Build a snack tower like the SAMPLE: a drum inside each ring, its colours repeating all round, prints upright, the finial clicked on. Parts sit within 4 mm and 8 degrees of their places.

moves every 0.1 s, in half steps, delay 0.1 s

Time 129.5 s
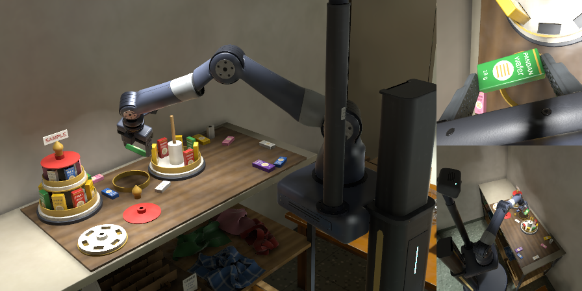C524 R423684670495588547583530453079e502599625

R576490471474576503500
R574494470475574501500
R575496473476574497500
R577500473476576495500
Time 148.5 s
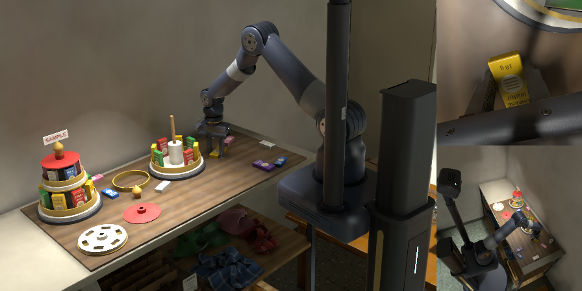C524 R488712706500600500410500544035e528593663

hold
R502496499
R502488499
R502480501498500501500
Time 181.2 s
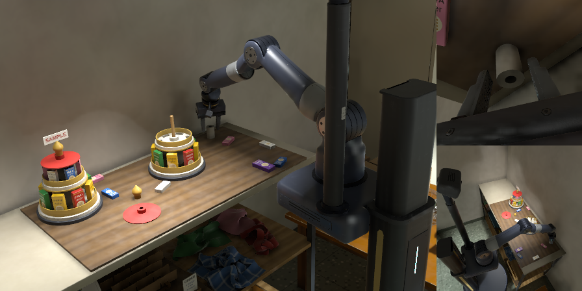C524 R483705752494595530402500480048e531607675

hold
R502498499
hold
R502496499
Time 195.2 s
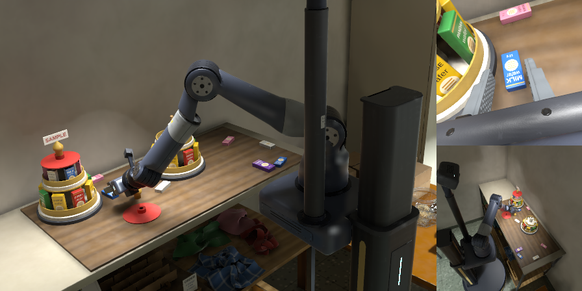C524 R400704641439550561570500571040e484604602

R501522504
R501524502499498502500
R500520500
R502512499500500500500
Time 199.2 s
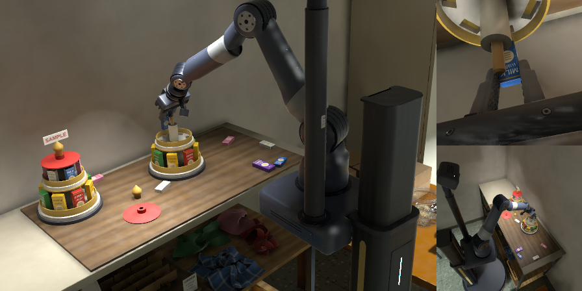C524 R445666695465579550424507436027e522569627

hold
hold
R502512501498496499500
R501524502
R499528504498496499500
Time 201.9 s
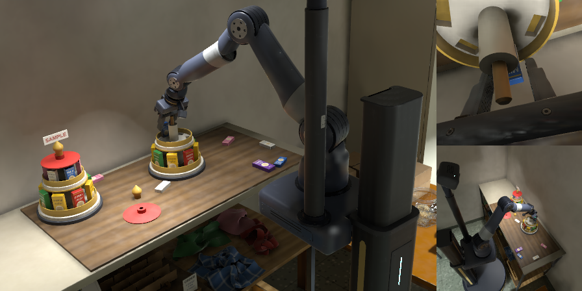C524 R444676697468587537424500435042e518575633

R502472494501498498500
R501458490502492492500
R492458477503480482500
R483472459505466470500
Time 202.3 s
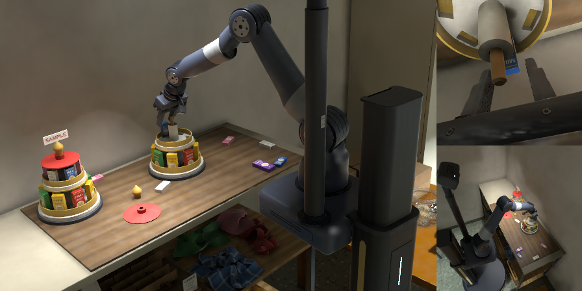C524 R444670696469588537426502433042e519573632

R478490447508458461500
R476504440508452454500
R476516434508448452500
R478524435508448452500
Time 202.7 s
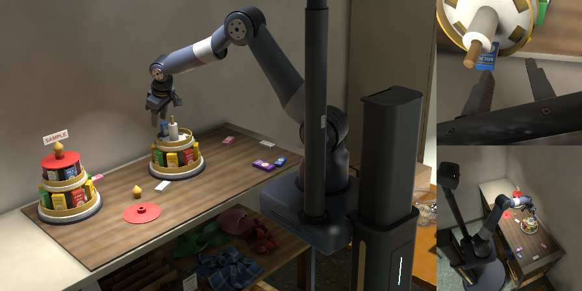C524 R439667686484593534454523414042e514575627

R480528435509446450500
R485532439508448452500
R490538438508450452500
R495542440508450452500
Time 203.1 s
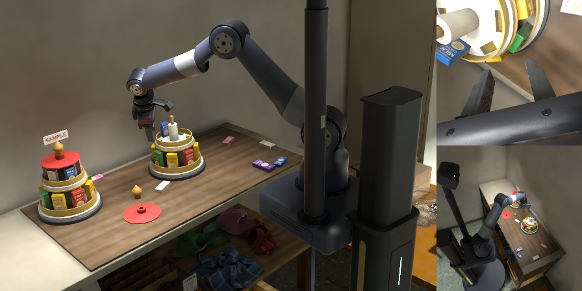C524 R434674672505592538503538407042e503582621

R501546444509450450500
R506550447509452450500
R513556450510452449500
R520562454512452447500
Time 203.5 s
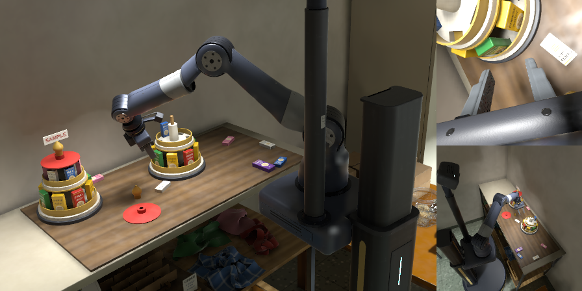C524 R433684659522584549550533420042e492592614

R526564462512454447500
R528564469511458449500
R524552478510466459500
R517536486509478471500
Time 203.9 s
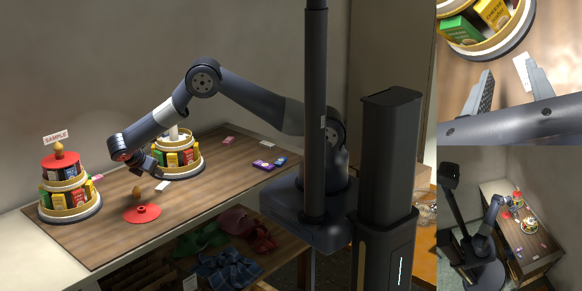C524 R438698650534568566584511446042e484604605

R510520495505488483500
R503508497
R502500499
hold
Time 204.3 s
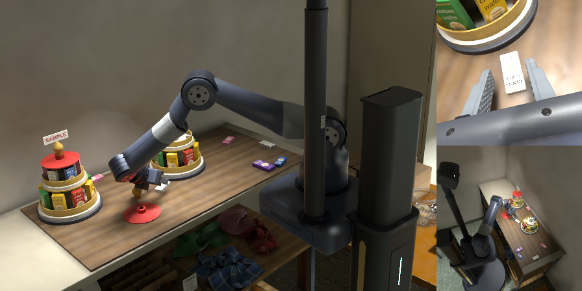C524 R440704648535560572590500456042e481610602

hold
R502506501
R502514501
R502520501
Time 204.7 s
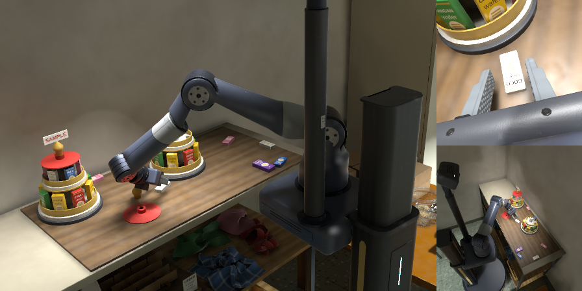C524 R440704648535560572590500456042e481611602

R502522499
R502520499
R502514501
hold
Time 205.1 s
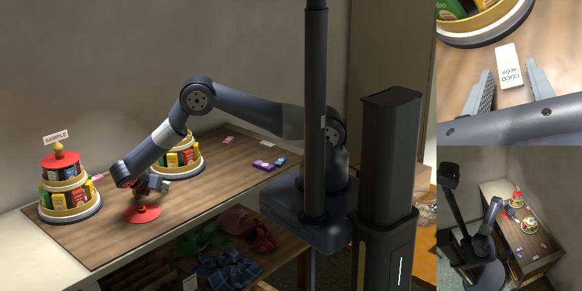C524 R440709648535560572590500456042e479614602

hold
hold
R502498499500500500481
hold
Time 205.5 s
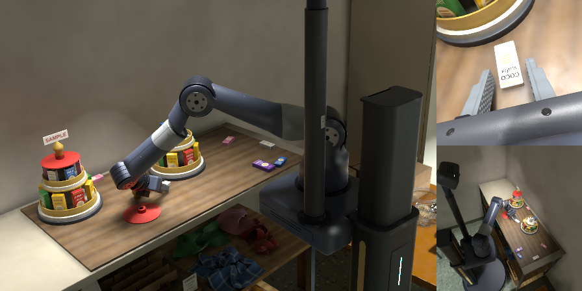C524 R440710648535560572590500456042e479615602

hold
hold
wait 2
R502492501499500502495
R504482499
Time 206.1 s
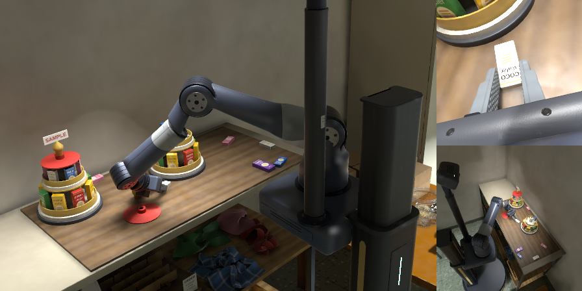C524 R440710648535560572590500456027e479615602

R508458500
R514428502
R524404511493500502500
R533392523484500505500
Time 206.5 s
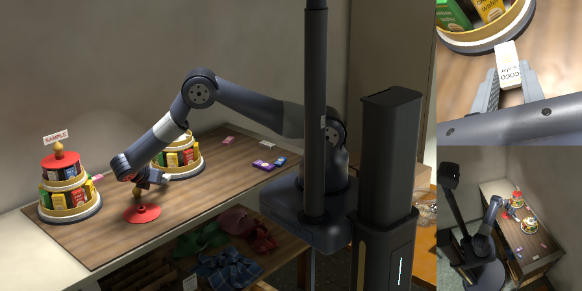C524 R441701649535560572590501456027e482607602

R537388536469498512500
R537390549454496519500
R540398560444494525500
R542402569439494527500
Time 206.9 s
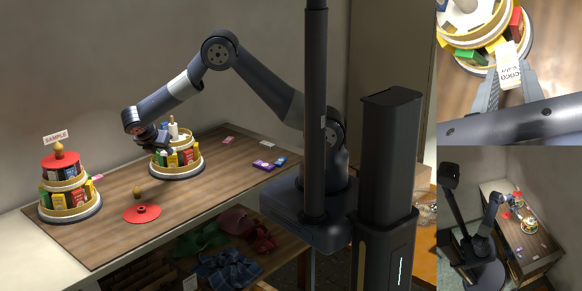C524 R447680655529574560590499457027e500582610

R539414577439494527500
R537424591437492529500
R534448600439492529500
R526476606440492532500
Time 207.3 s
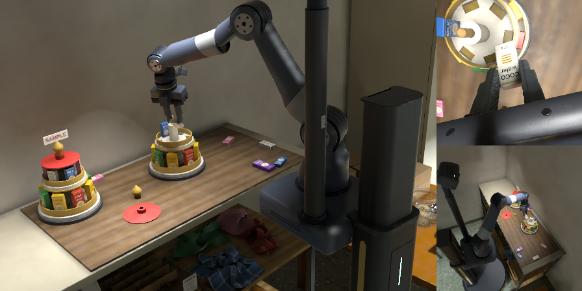C524 R457659673507599515593500462027e521569624

R509512599442492532500
R491546583444492531500
R481558557455492524500
R479550529469496518500
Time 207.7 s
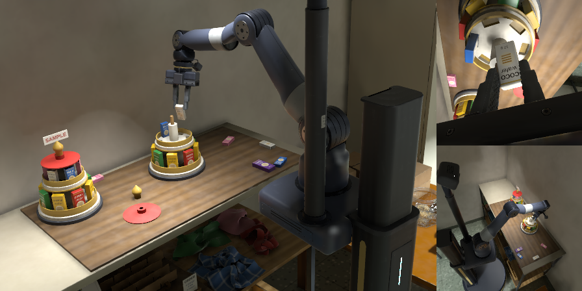C524 R459660695484594471594506466027e522583649

R485530508484498510500
R496512501494500505500
hold
hold
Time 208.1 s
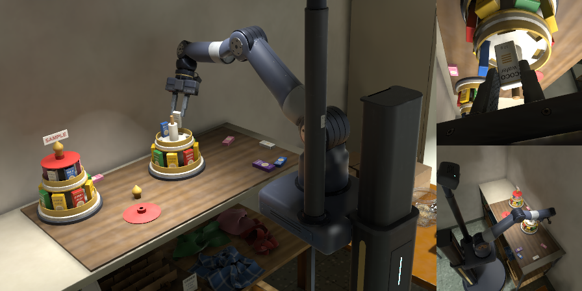C524 R456667699477587457594509467027e519595658

hold
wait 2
R501500498
hold
hold
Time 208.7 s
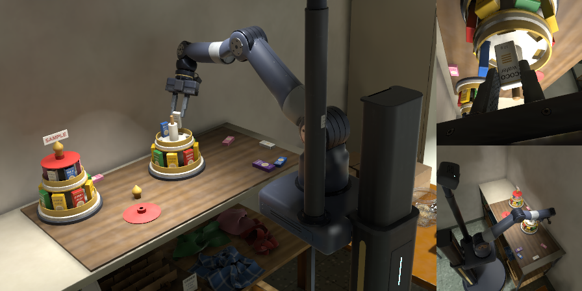C524 R455668699477587457594509467027e519595658

hold
R502512499501498498500
R504524499501498496500
R504526501
R505522504
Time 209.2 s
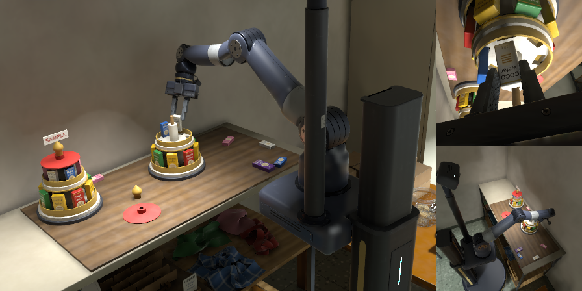C524 R456671699479588457594508468027e518596659

R505518504
R504512501
R504506495
R505504491
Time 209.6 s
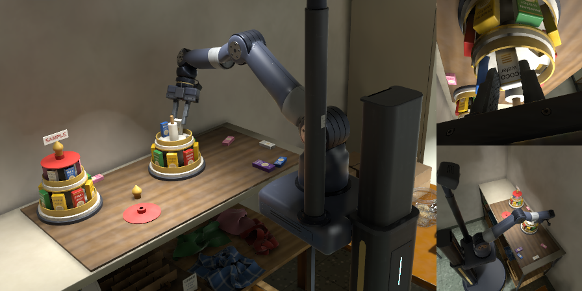C524 R456675700478588458594508468027e518598660

R504502493496500499500
R503504497490498499500
R499506502482498497500
R498508506479500494500
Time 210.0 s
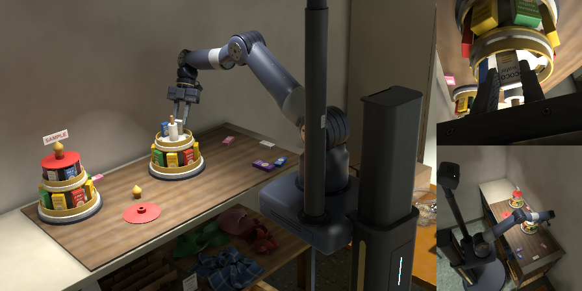C524 R456676700479586454594506468027e518599660

R498508506481500494500
R501504504486500498500
hold
hold
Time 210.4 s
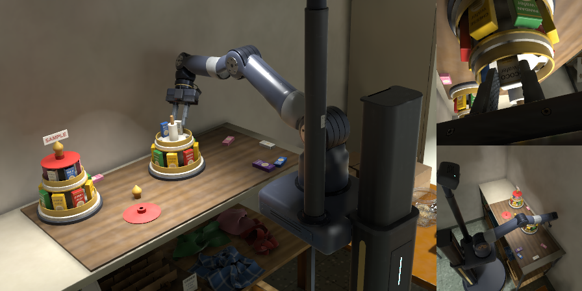C524 R456677701482581444595499467027e515611666

hold
hold
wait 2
R504498499
hold
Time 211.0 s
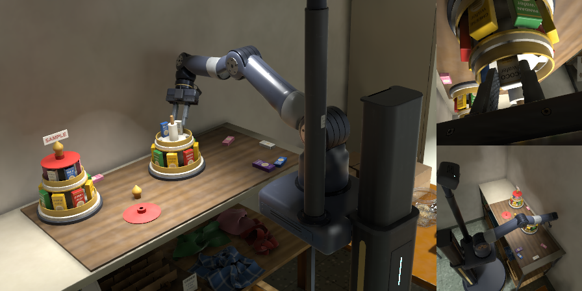C524 R456677701481581444594499467027e515612666

hold
hold
R502500499500500500515
hold
hold
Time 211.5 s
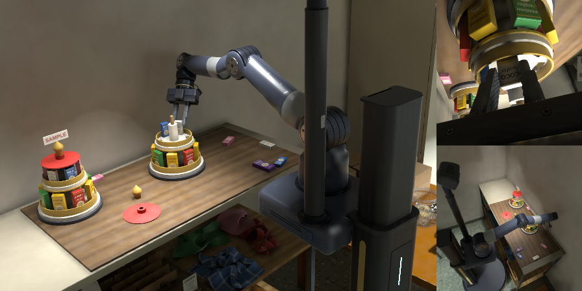C524 R456677701481581444594499467027e516612666

hold
hold
hold
R502492501
